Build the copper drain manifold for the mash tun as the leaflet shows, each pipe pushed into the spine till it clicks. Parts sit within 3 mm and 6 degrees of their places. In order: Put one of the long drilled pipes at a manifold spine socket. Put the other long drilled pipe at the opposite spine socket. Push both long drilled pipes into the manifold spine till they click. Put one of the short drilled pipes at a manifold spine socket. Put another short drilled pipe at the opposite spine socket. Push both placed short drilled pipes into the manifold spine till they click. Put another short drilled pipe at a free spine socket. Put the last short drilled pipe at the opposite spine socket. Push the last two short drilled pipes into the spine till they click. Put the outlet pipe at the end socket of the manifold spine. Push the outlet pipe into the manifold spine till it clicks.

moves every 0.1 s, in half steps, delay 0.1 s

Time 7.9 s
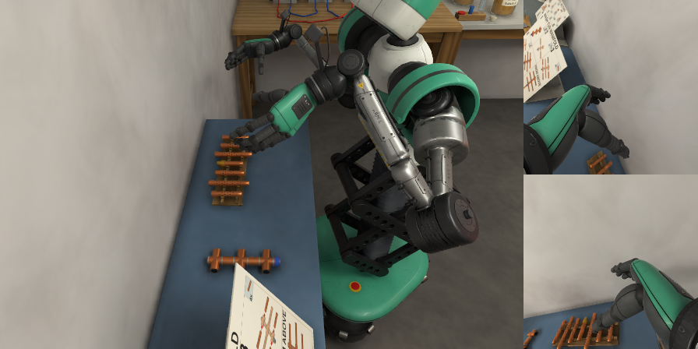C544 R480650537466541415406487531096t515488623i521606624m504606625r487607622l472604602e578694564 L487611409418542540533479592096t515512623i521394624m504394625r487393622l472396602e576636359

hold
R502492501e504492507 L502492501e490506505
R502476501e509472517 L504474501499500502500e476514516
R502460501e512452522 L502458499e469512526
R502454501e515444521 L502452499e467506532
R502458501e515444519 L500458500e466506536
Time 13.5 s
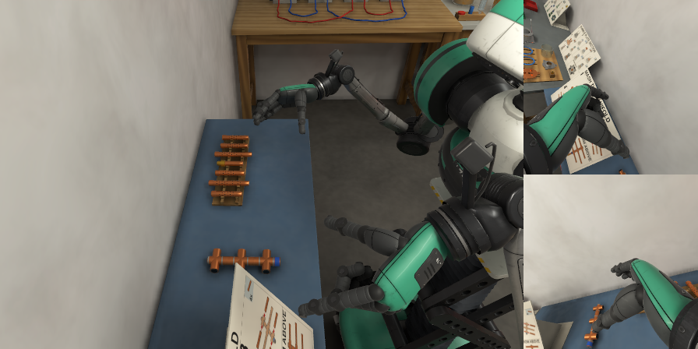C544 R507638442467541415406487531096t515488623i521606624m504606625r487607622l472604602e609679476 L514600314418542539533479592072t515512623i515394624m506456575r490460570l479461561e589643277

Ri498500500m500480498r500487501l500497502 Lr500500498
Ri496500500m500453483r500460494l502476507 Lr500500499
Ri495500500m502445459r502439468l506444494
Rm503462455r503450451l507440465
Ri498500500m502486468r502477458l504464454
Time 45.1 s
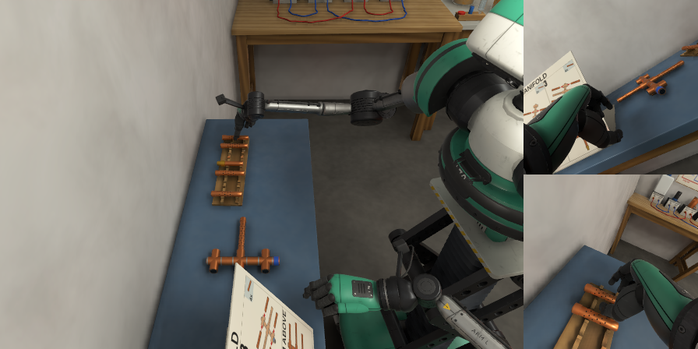C544 R471697510466594502503500600023t515520624i515573626m507543574r490540566l478539559e572661488 L524692352447584512584554497029t515484624i515424626m506456574r490460566l479461560e622658276

R502520501
R500518500
R500512500
R500508500
hold
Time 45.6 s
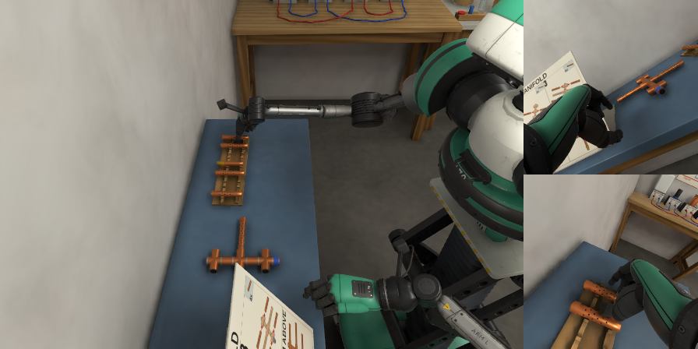C544 R471701511466594502503500600023t515520624i515573626m507543574r490540566l478539559e572662487 L524692352447584512584554497029t515484624i515424626m506456574r490460566l479461560e622658276

hold
hold
R501498498t500505500i500494500
R501496498500502500500
Ri500493500
R500500500t500504500i500493500
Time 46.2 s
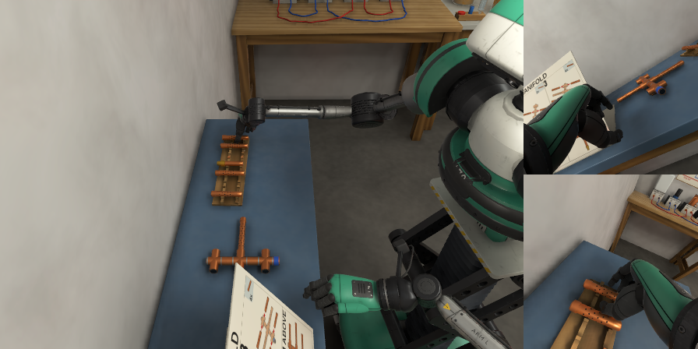C544 R471701510466594502504500600017t515524624i515568626m507543574r490540566l478539559e572662487 L524692352447584512584554497029t515484624i515424626m506456574r490460566l479461560e622658276

Rt499504500i500493500
R500502500499500502500t500504500i501493500
R500500500t500505500i501493500
Rt500505500i501493500
Rt500505500
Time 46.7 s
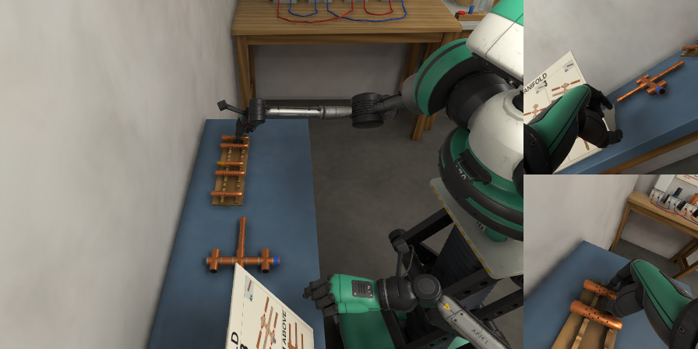C544 R471702510465594502504500600006t515530625i516559626m507543574r490540566l478539559e572663487 L524692352447584512584554497029t515484624i515424626m506456574r490460566l479461560e622658276

Rt500503499i501495498
Rt501508497i502490496m500500498r500500498l501500499
Rt501513496i502485494m500500497r500500497l501500497
Rt501515496i502484494m500500497
R501496498m500500497r500500497l501500497
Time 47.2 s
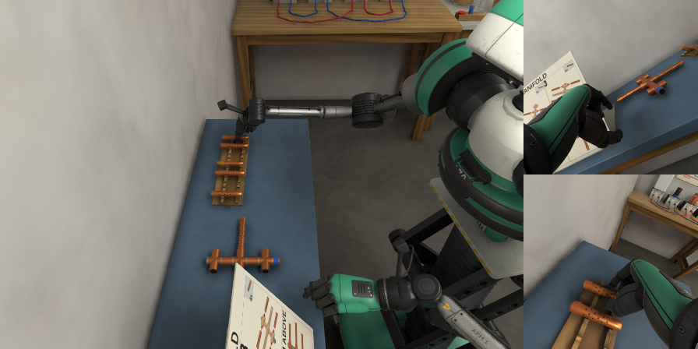C544 R471702511465594502504500600004t515531624i516557626m507543572r490540564l479540557e572663487 L524692352447584512584554497029t515484624i515424626m506456574r490460566l479461560e622658276

R501490498t501514496m500500497r500500497
R501484498i503484494m500500497l500500498
R499472489500494500500m500500497r500500497l500500498
R499464475500488500500
R498460451502480501500m500500497r500501497l500501498
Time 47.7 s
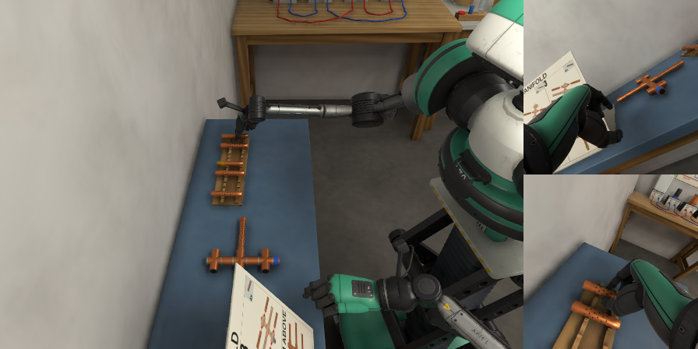C544 R471697509465594501501500600004t515531624i516557626m507544567r490540560l479540554e573662488 L524692352447584512584554497029t515484624i515424626m506456574r490460566l479461560e622658276

R496462430502472501500e510498509
R495470407501466502500m500500497r500501498l500501498e509500505
R495478392501462502500e505506497
R493488383501462502500e500512487
R492496381502464501500m500501499r500501499l500501499e494514479
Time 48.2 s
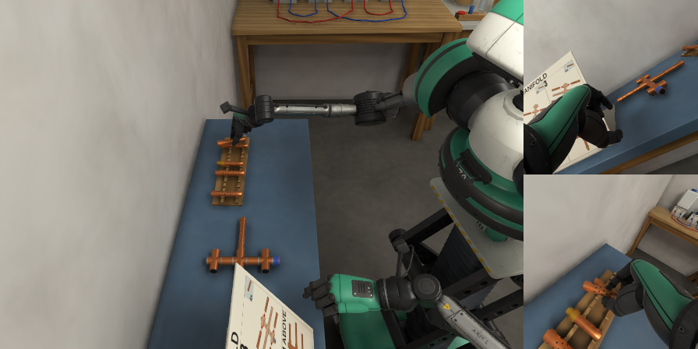C544 R470689486464593493473497596004t515531624i517557626m507544564r490541557l478541551e574663487 L524692352447584512584554497029t515484624i515424626m506456574r490460566l479461560e622658276

R493498379501466502500e490512476
R493500379501466502500e487512473
R494500379501464502500e486512471
R492500379501464502500e482510470
R492500381501466502500e479508466
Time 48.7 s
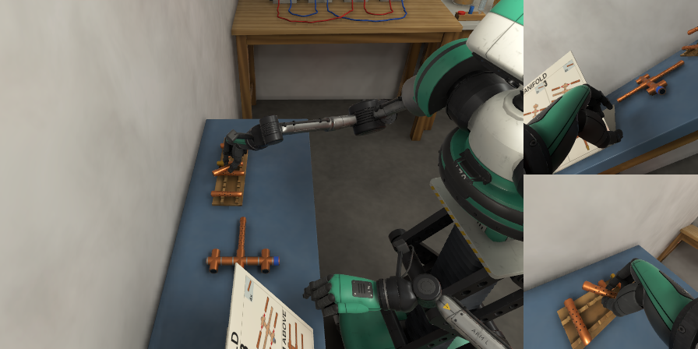C544 R468689453467593483444495583004t515532624i517557626m507545563r490542556l478542551e570666480 L524692352447584512584554497029t515484624i515424626m506456574r490460566l479461560e622658276

R492500381503466503500e478508462
R494498379503466503500e477506460
R494498379501464502500e475504457
R494498381501464502500e474502455
R492498381501464502500e473498452
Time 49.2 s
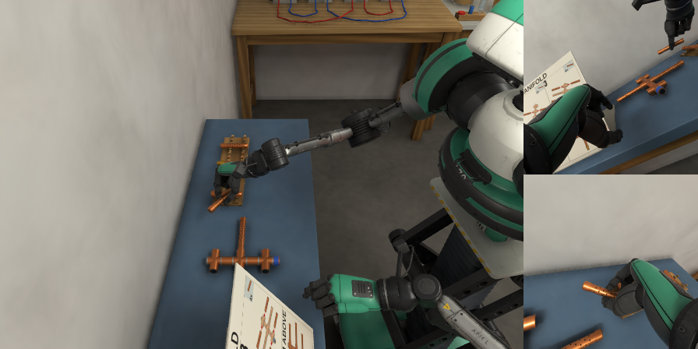C544 R466689421471593476421491561004t515532624i517557626m507545563r490542556l478542551e563668468 L524692352447584512584554497029t515484624i515424626m506456574r490460566l479461560e622658276

R492500379501466502500t503514495i502485494r499501500e472496448
R492500379501466502500e470494445
R494502381501464502500e472492446
R493508385501464502500e474488446
R492520393501464502500
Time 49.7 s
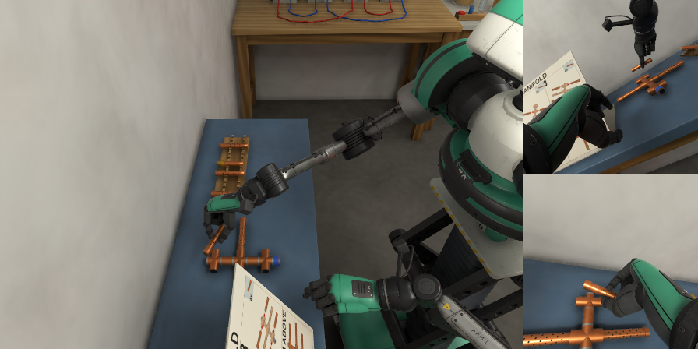C544 R464690388478593470406489532004t516531624i516556626m507545563r490543556l478542551e555665454 L524692352447584512584554497029t515484624i515424626m506456574r490460566l479461560e622658276

R493532404501464502500
R495542425501468502500
R497542449501476502500
R498534472499486502500
R500522487499494502500
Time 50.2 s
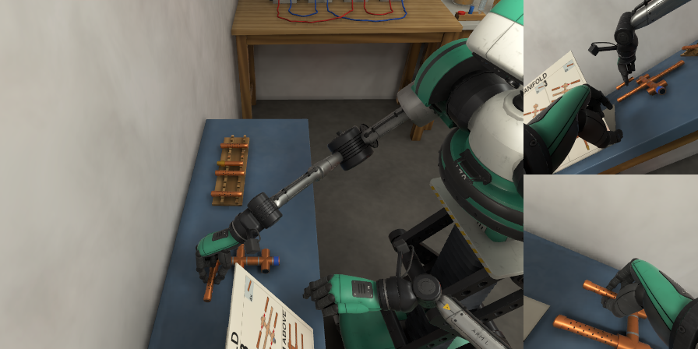C544 R463699367486593467401486505004t516531624i516556626m507545563r490543556l478542551e553664444 L524692352447584512584554497029t515484624i515424626m506456574r490460566l479461560e622658276

R499510498
R499504502
R499500502498500499500
hold
hold
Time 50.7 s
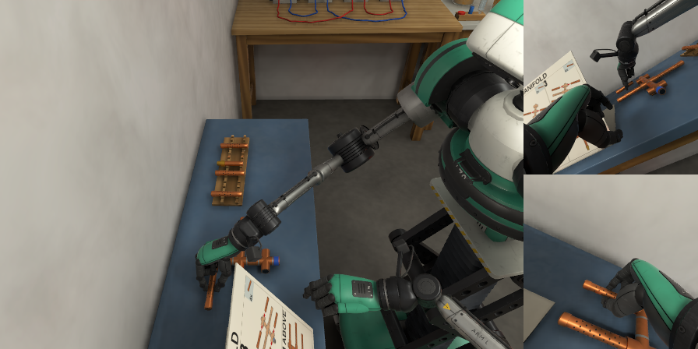C544 R463701366486593466401486503004t516531624i516556626m507545563r490543556l478542551e553664444 L524692352447584512584554497029t515484624i515424626m506456574r490460566l479461560e622658276

R501502502500498500500
R501506504498498499500t501514496
R500510508496496501500
R499512510494494500500
R500510508
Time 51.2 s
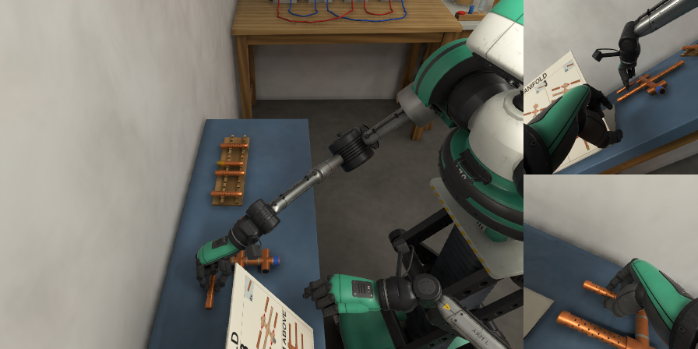C544 R463703367486592463401486501004t516531624i516556626m507545563r490543556l478542551e554665446 L524692352447584512584554497029t515484624i515424626m506456574r490460566l479461560e622658276

R498508506496498501500
hold
hold
hold
R502498501
R501498502
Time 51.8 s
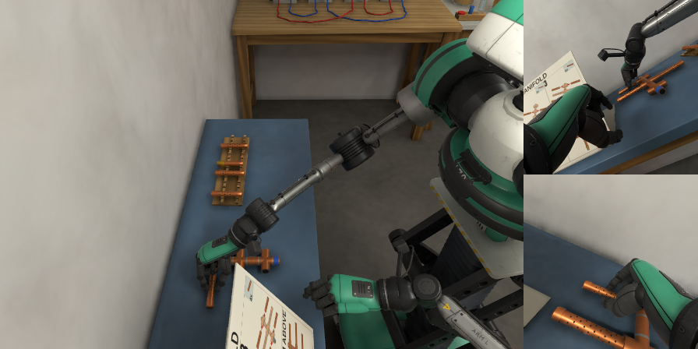C544 R462704368487591461401486500004t516531624i516556626m507545563r490543556l478542551e554665446 L524692352447584512584554497029t515484624i515424626m506456574r490460566l479461560e622658276

R502500507
R501500511501498498500
R502500515
R499498516500500500500
R500500515
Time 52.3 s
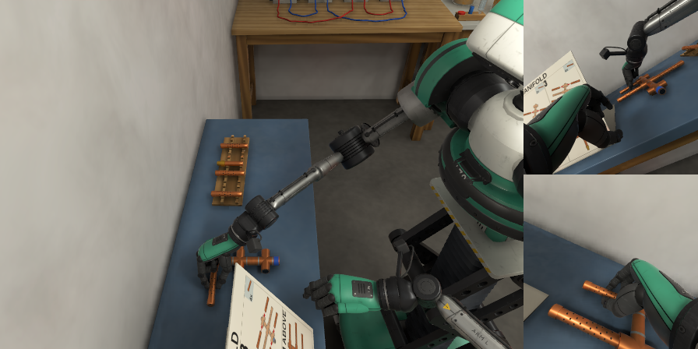C544 R463704370488591461401486499004t515531624i516556626m507545563r490543556l478542551e555665449 L524692352447584512584554497029t515484624i515424626m506456574r490460566l479461560e622658276

R502498509
R501498504
hold
hold
Rt500507498i501493498
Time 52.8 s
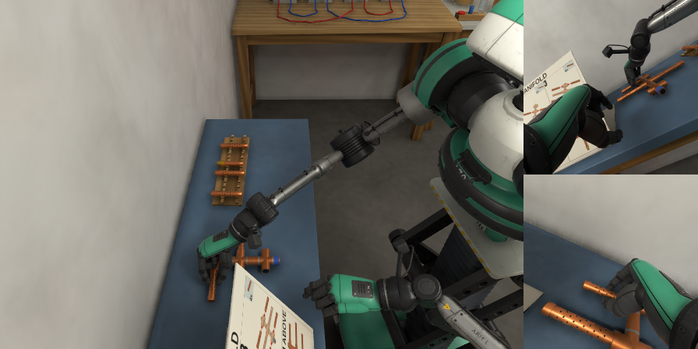C544 R463704372488591461401486499004t515531624i516556626m507545563r490543556l478542551e555666450 L524692352447584512584554497029t515484624i515424626m506456574r490460566l479461560e622658276

R500496500t499500500i500500501
R500494500t500499500i500501500
R499492502t500498500i500501499
R501486504501496502500t500498500i500501499
R502476509505492504500t500498500i499502500
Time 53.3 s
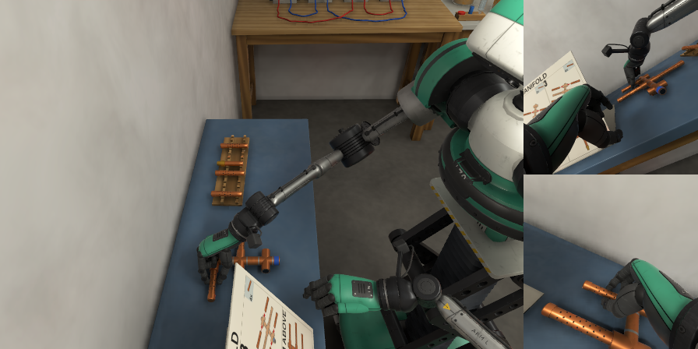C544 R463703372487591461401486499008t515529624i516558626m507545563r490543556l478542551e555665451 L524692352447584512584554497029t515484624i515424626m506456574r490460566l479461560e622658276

R502464521510484507500t500492500i499511500m500500503r500499502l500499503
R502454534516474511500t500489500i499515500m500500505r500498506e486474552
R503452551523464515500t500493500m500497506r500500505l501498506
R505456566528456519500t500498500i500506500m499499506r500499503l501499503
R507468579530452519500t500501500m499500506r500500502l501498503
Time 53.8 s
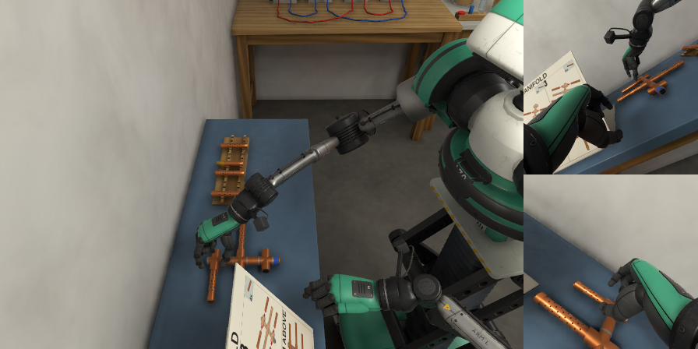C544 R463693381485595472406477474024t515519624i515573626m507543569r490542561l478540555e552659465 L524692352447584512584554497029t515484624i515424626m506456574r490460566l479461560e622658276

R508478590530450519500r500500502l501499503
R510488599530450519500r500500502
R510496605530450519500r500500502
R512500608530450519500l500500501
R510500607530450519500m500500501r500500501
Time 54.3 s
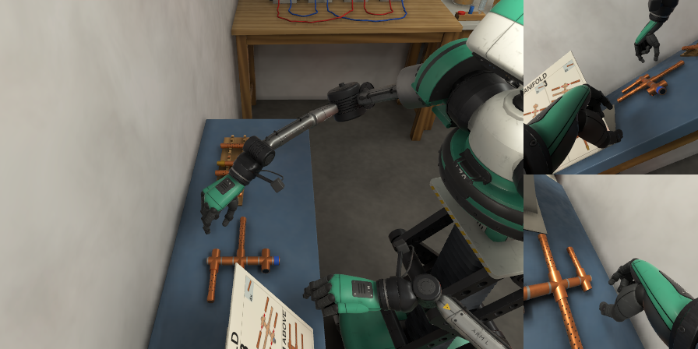C544 R466689407475596490433475430024t515520624i515574626m506543573r490541565l479539559e557647487 L524692352447584512584554497029t515484624i515424626m506456574r490460566l479461560e622658276

R510502605530450519500r500499501
R511506602530452519500
R511512595528452519500
R510516584528454519500
R507520567525460516500
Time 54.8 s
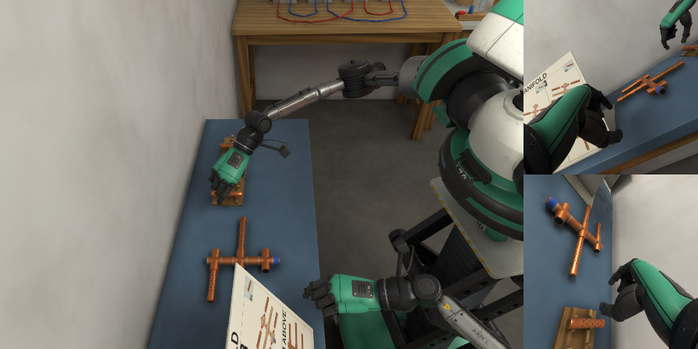C544 R468690433458591500475489404023t515520624i515574626m506543574r490540566l479539559e564640498 L524692352447584512584554497029t515484624i515424626m506456574r490460566l479461560e622657276

R506522550519470512500
R503518532512480508500
R501514517507490504500
R500506506502496501500
hold
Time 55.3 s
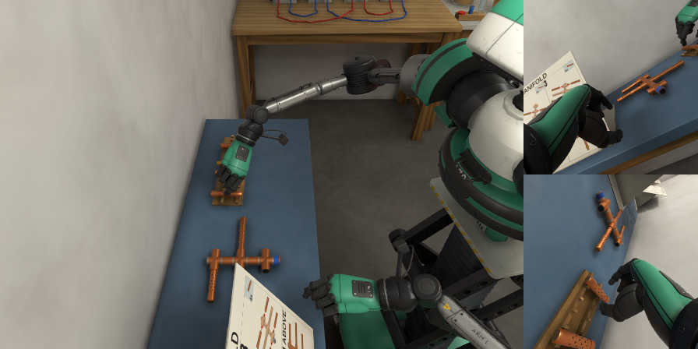C544 R469695443450586502496500400023t515520624i515574626m506543574r490540566l479539559e566640500 L524692352447584512584554497029t515484624i515424626m506456574r490460566l479461560e622658276

hold
hold
R501504496t500504500i500494499
R502512494
R502520494502498501500t500504500i500495500
R500524494t500504500i500496500
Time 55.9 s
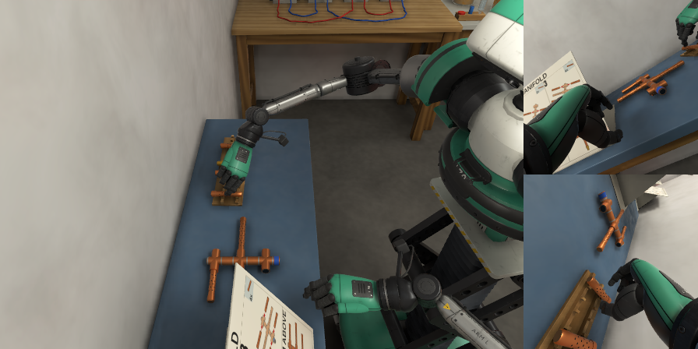C544 R469696442450587502496500400018t515524624i515569625m506543574r490540566l479539559e566641499 L524692352447584512584554497029t515484624i515424626m506456574r490460566l479461560e622658276

R500522494i500496500
R502520494t500503500i500495500
Rt500504500i500496500
R501504498t500504500i500496500
R500500500t500504500i500495500
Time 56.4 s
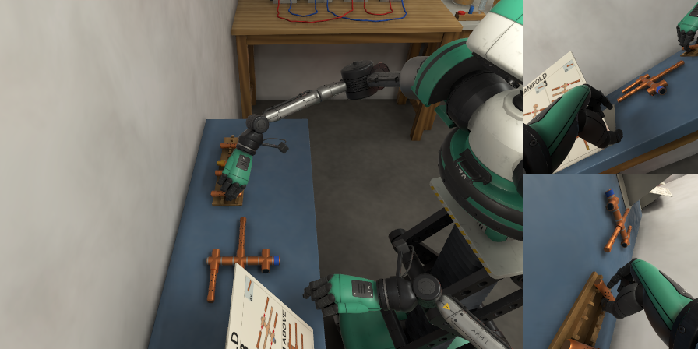C544 R469701441450587502497500400010t515529624i516564625m506543574r490540566l479539559e566643498 L524692352447584512584554497029t515484624i515424626m506456574r490460566l479461560e622658276

Rt500504500i500495500
Rt500504500i501495500
Rt499500500i500499500
Rt500505498i501494498m500500499
R500498500t501511497i502489496m500500497r500500497l501501498
